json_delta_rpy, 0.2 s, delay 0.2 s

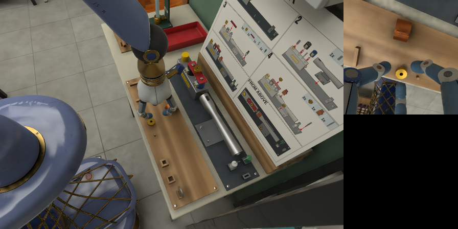R 430 -46 60, 1 0 -100, -38 -92 0, 36, tips 0 -26 147, 23 13 147, -22 13 147. Base. Camera 278 -332 593, 29 40 -87, 82 -57 2

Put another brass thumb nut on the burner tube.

{"arm": {"position": {"x": -3.2, "y": -0.3, "z": -4.1}, "rotation": {"roll": 0.2, "pitch": -0.1, "yaw": 0.3}}}
